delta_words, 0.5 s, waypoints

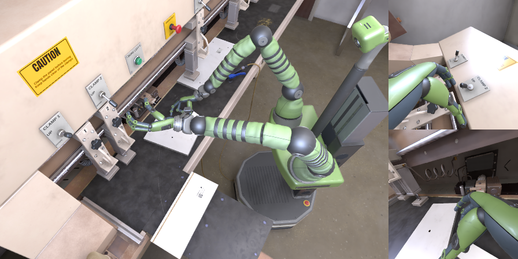R -94 1195 890, -31 71 -64, -91 -2 42, 79, tips 15 -24 142, 15 106 144, 6 34 81. L -230 765 619, -78 -17 60, 61 2 79, 80, tips 15 6 144, 23 -89 144, 6 -89 144. Camera 1278, -1 83 56, 100 1 0

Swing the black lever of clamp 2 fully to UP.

R left 5 down 31 near 1 tipaway 3 tipright 1 close 1t500500500i500500500m500500500 L left 15 down 12 away 12 tipaway 1 ccw 1 tipright 1 close 1t500501500i501500500m500500500
